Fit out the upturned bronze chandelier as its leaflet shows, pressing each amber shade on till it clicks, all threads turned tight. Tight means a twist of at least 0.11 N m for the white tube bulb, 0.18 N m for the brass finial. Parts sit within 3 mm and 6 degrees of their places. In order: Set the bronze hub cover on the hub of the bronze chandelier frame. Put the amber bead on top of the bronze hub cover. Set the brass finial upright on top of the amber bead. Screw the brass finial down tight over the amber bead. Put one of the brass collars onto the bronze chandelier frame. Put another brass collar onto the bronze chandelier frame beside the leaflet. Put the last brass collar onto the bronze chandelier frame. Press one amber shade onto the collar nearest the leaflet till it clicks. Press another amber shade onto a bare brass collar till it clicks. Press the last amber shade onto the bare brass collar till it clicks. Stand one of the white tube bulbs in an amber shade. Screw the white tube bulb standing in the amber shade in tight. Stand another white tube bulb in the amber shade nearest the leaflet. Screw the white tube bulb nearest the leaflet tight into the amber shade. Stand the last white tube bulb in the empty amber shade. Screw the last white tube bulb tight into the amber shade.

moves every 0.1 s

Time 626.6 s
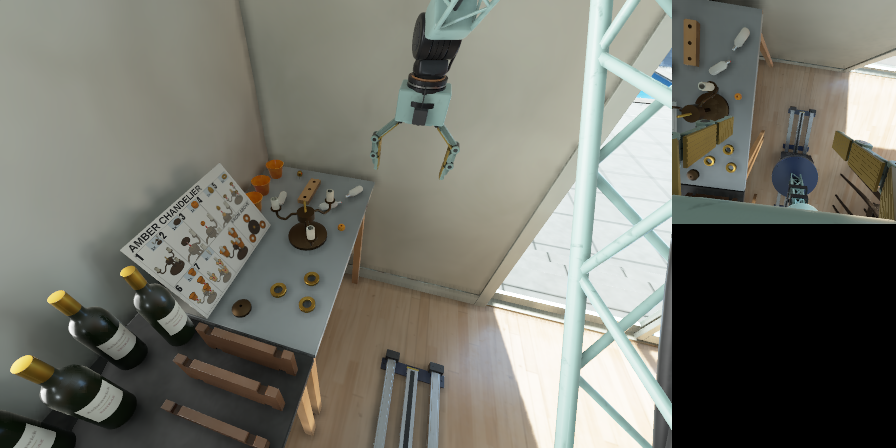C544 R554618422500600500596500472176e554474320

hold
R499500495
R498500487
R497499473
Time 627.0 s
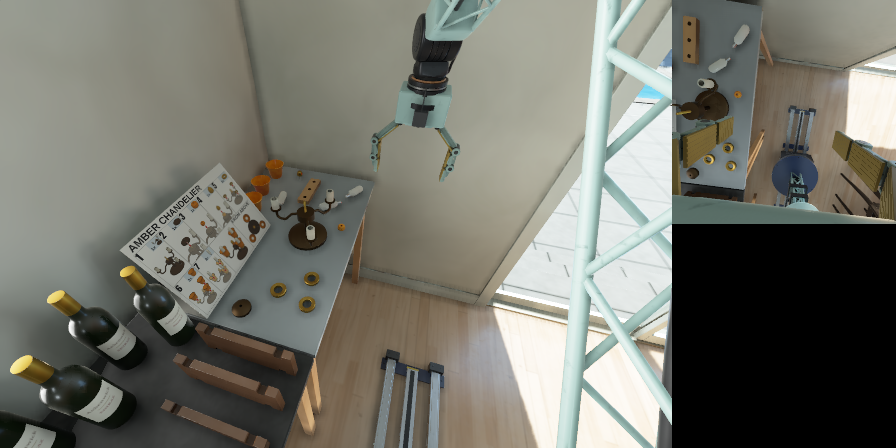C544 R553618419500600500596500472176e554473319

R496499460
R494499450
R493499447
R494500447
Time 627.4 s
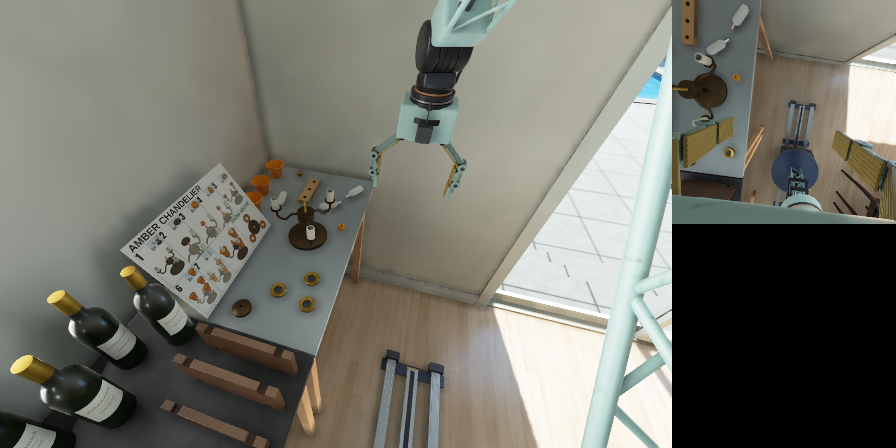C544 R551618398500600502596500472176e553463304

R494500447
R493499447
R493499446
R494499449
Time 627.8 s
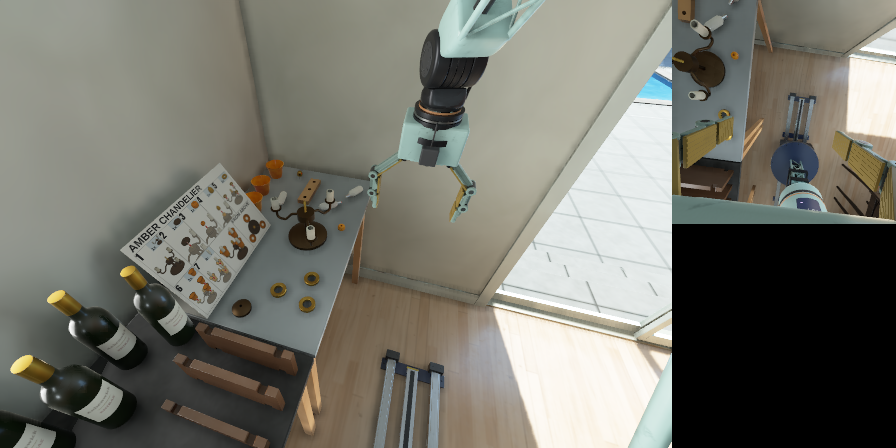C544 R548618376500600502596500472176e552455288

R495500454
R496500465
R497500477
R498500488
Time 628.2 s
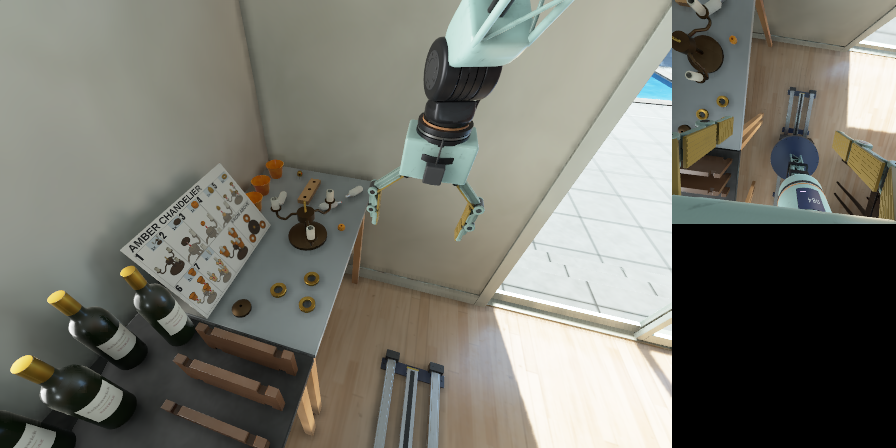C544 R546618362500600502596500472176e551451277

hold
hold
hold
hold
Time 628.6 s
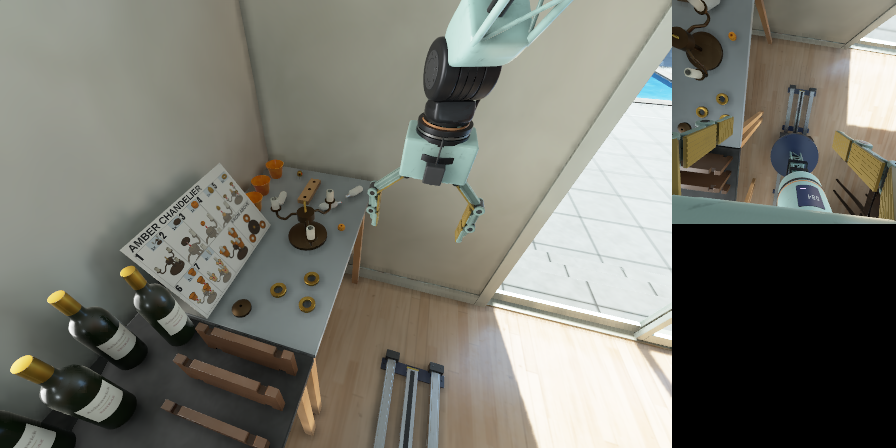C544 R546618362500600500596500472176e551451277

B501500501
B506500507
B515500519
B526500533
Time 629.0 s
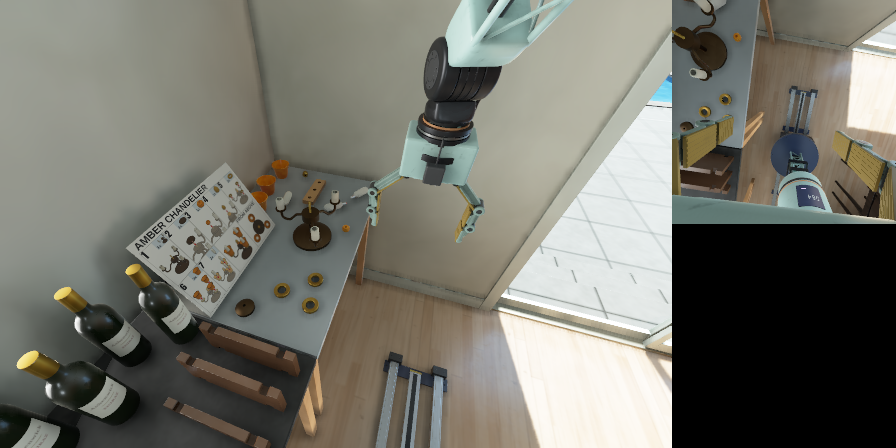C544 R546618362500600500596500472176e551451276

B537499545
B546497555
B553495564
B559492572
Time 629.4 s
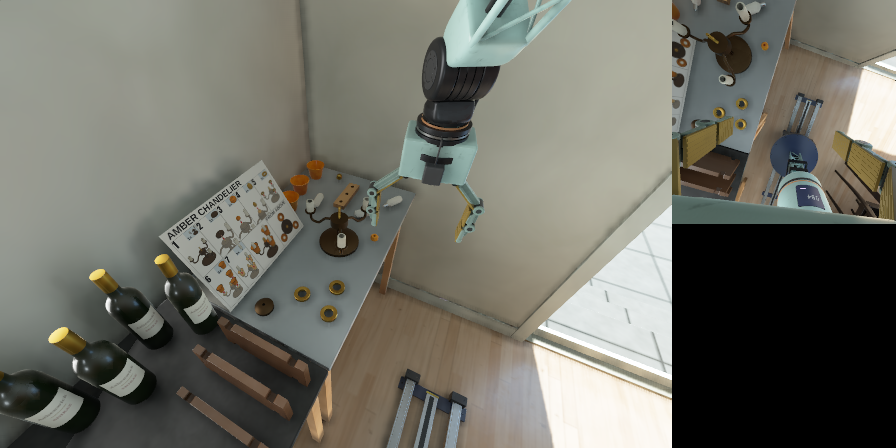C544 R546618362501600500596499472176e551451274

B563488577
B564484579
B563481578
B560478576
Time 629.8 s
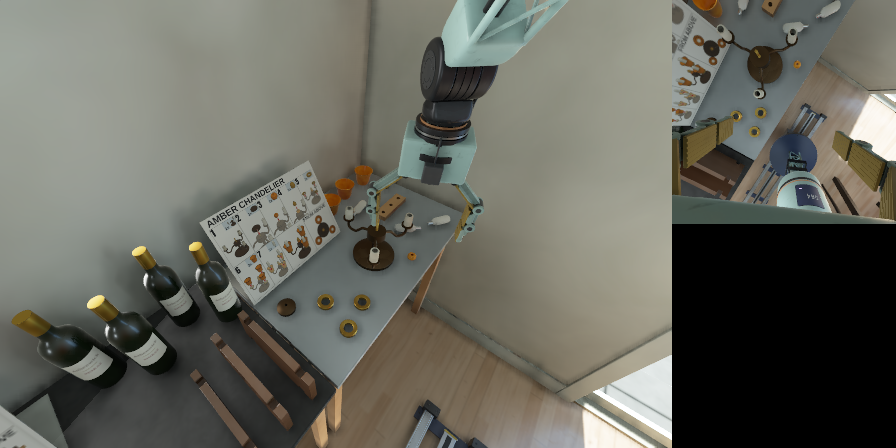C544 R546618362501600500596499472176e550451275

B555476572
B548476566
B539477557
B531480547
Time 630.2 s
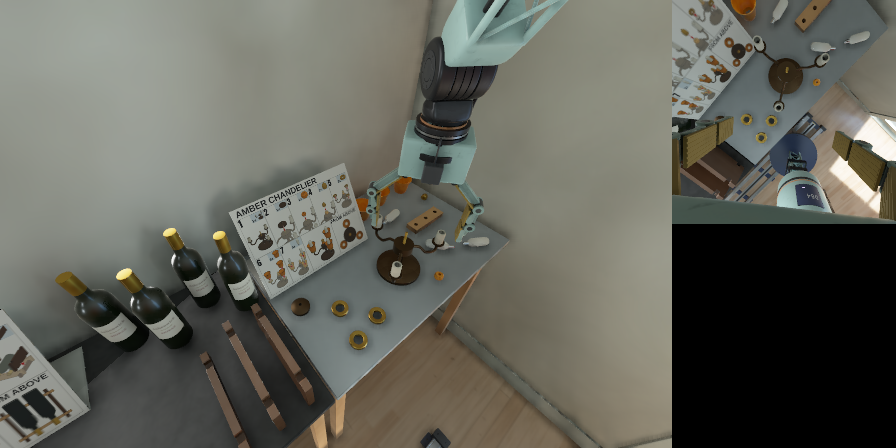C544 R546618362501600499596499472176e550451276

B523485535
B514490522
B505495509
hold
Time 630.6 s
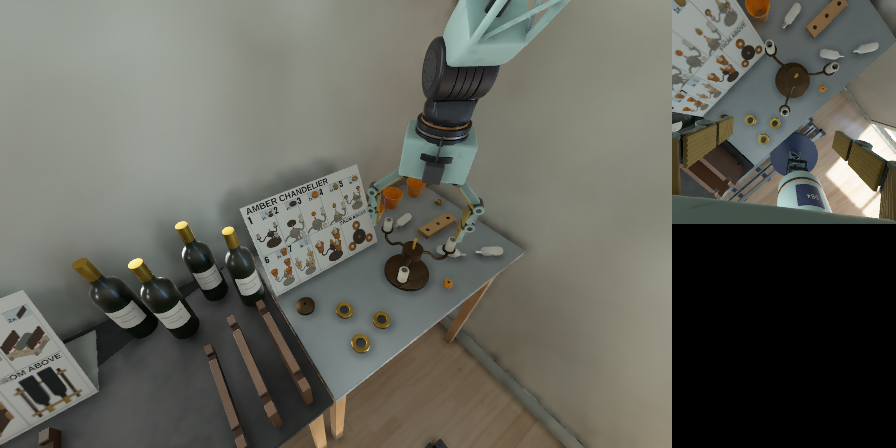C544 R546618362500600500596499472176e551451278

hold
hold
hold
R495503500
R488508499500500500460
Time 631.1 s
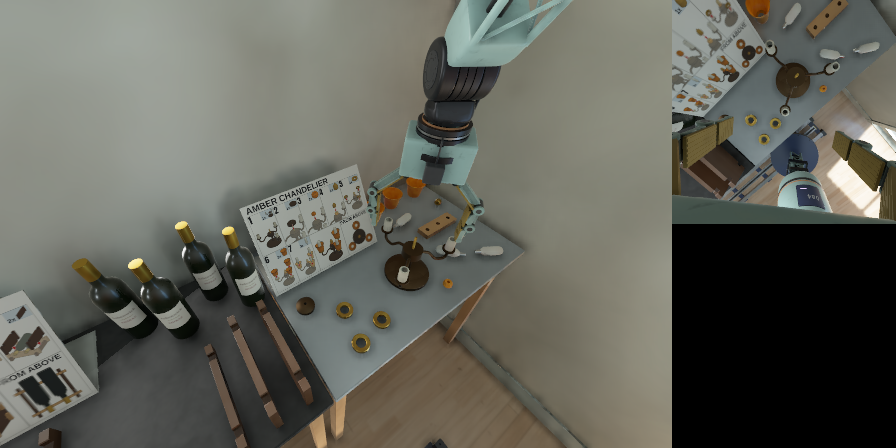C544 R546618362500600500596500472176e551451278

R477519499500500500460
R469529498500500500460
R464536499500500500460
R462538498500500501460
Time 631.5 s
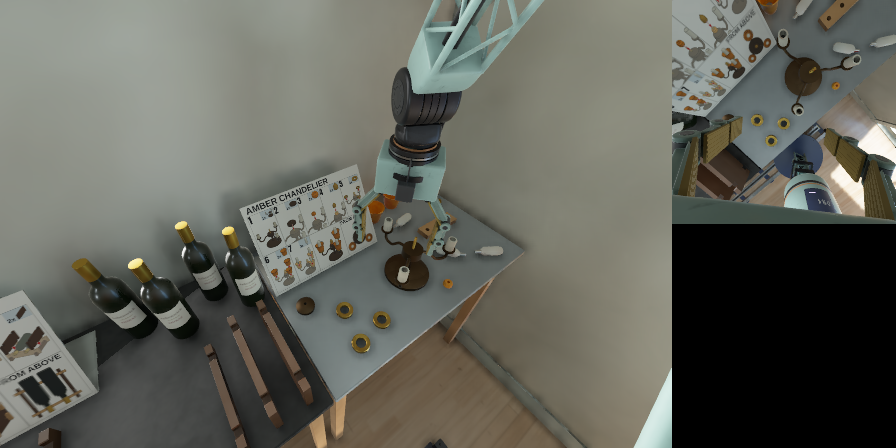C544 R534629361501600499596499471145e545455286

R462539498500500501460
R462539498501500501460
R461539498501499502460
R461538498501500502463
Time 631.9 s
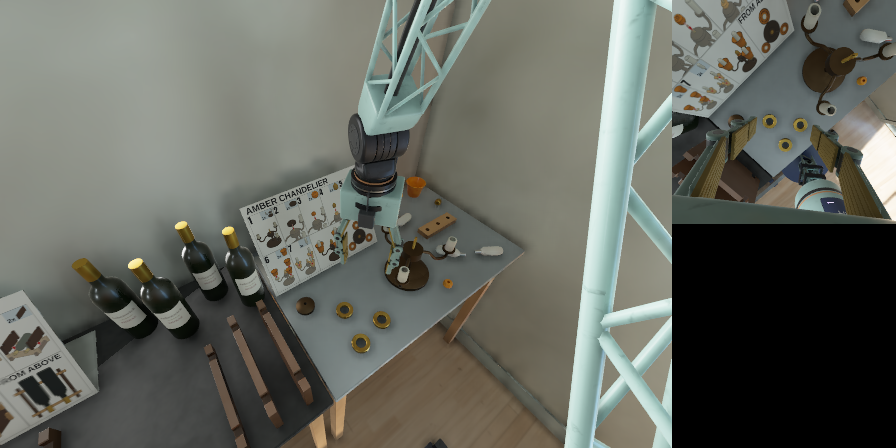C544 R518646361502600499596498472099e533462299

R461538498
R460538497
R460537498
R460537499
